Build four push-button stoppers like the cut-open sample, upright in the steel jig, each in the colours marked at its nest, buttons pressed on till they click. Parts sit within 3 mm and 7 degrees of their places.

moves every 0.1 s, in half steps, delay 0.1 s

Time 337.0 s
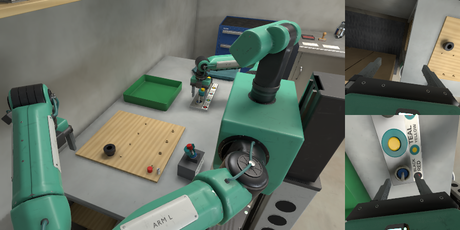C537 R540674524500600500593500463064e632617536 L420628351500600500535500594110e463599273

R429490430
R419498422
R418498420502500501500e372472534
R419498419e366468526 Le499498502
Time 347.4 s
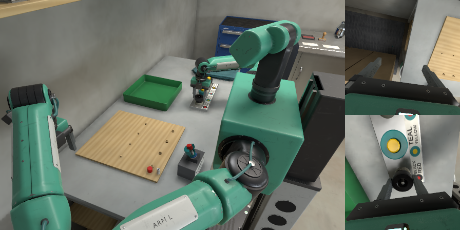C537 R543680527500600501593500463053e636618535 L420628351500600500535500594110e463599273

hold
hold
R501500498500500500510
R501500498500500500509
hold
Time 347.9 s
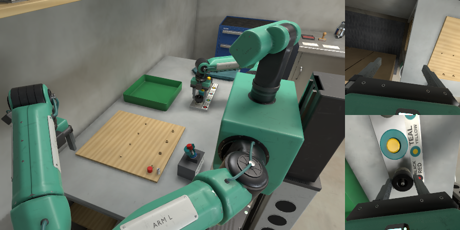C537 R543680527500600501593500463062e636618535 L420628351500600500535500594110e463599273

hold
R501488498
R501470498
R498460490500496500500
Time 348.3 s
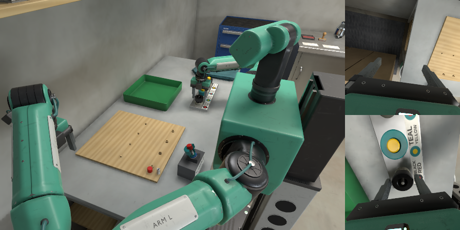C537 R543678527500600501593500463062e636618534 L420628351500600500535500594110e463599273

R488464474500490500500
R473476451500484500500
R458488426500478500500
R449496408500474500500
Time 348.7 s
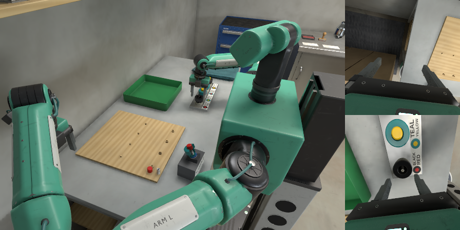C537 R537673518500600501596500473062e628616538 L420628351500600500535500594110e463599273

R447498401500472500500
R449498399497472500500
R450498401497472500500e377470528 Le499502502
R452500399500472500500e367468521
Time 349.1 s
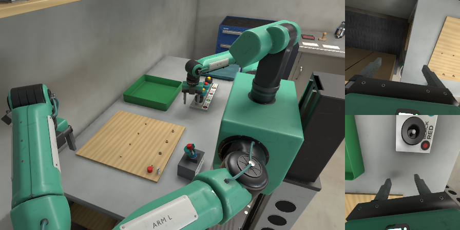C537 R525673494501600500600499496062e605611545 L420628351500600500535500594110e463599273

R453498398500472500500e358466511
R457498396499474502500e359472499
R458496397499474502500e358472488
R458498397499472502500 Le500498500
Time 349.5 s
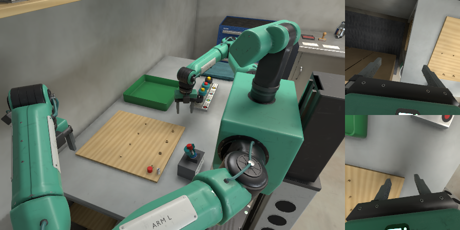C537 R517673475500600501599500513062e575605546 L420628351500600500535500594110e463600273

R458498397499472502500
R460498396499472502500
R461500394497472500500
R464498394497472500500
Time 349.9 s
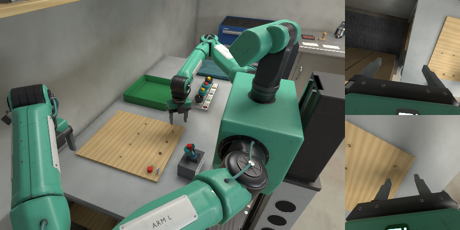C537 R508673453500600501594500533062e545601536 L420628351500600500535500594110e463599273

R464498394499472502500
R464498394500472500500e384494418
R465500392500472500500e393494413
R467500394499472502500e406500410
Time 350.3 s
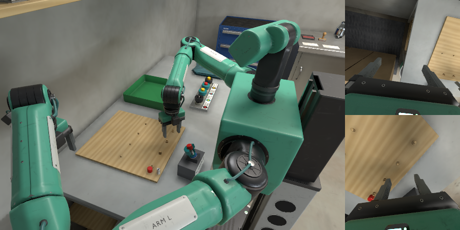C537 R500673430501600501585499552062e520600519 L420628351500600500535500594110e463599273

R468498395499472502500e415504408
R468498395499472502500e424506404
R468500395497474500500e433508402
R472498400497474500500
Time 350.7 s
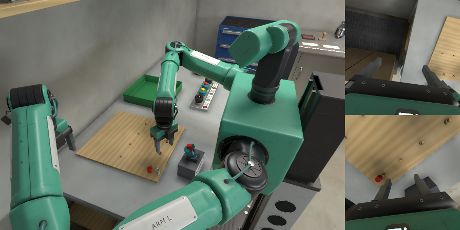C537 R492673405501600500572499570062e503600498 L420628351500600500535500594110e463599273

R474498410499474502500
R481500432499480502500
R490504463499488502500
R497504487
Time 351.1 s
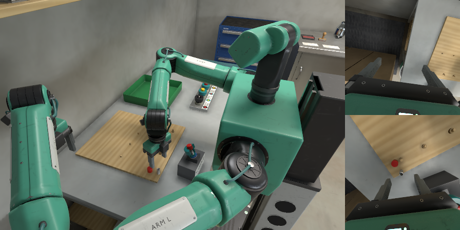C537 R488673392500600500562500578062e496602484 L420628350500600500535500594110e463599273

hold
R502498501500500500500
R502498501
hold
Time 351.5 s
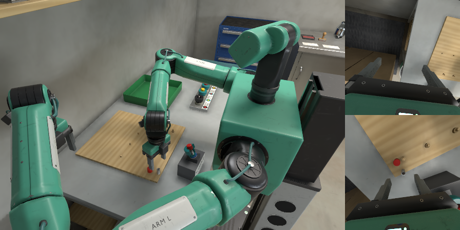C537 R488674392500600500562500578062e495602483 L420628351500600500535500594110e463599273

hold
hold
R503498505
hold
hold
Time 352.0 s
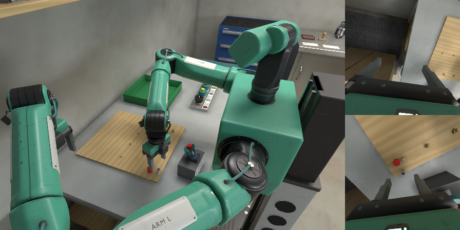C537 R488674393500600500562500578062e496602484 L420628351500600500535500594110e463599273

hold
R506518500500500500463
R507538501
R507548501
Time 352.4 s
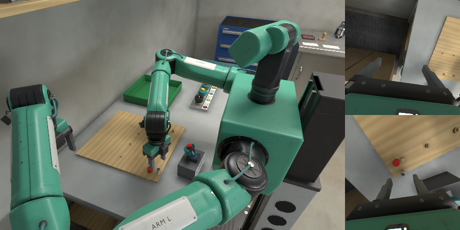C537 R489678392500600500562499578034e495604483 L420628351500600500535500594110e463599273

R504542501
R503532503
R502518501
R503508500
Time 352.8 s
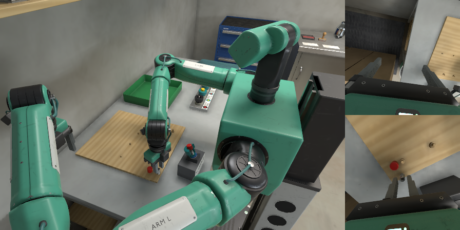C537 R489685393500600500562500578025e495609483 L420628351500600500535500594110e463599273

hold
hold
hold
R502498501499500502483
hold
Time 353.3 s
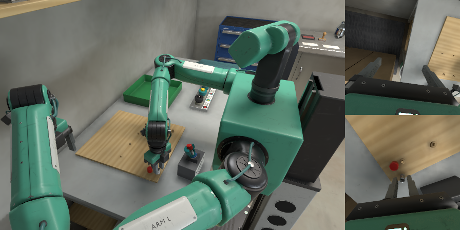C537 R489685392500600500562500578018e495609483 L420628351500600500535500594110e463599273

R503498503500500500500
hold
R502488501
R502468501
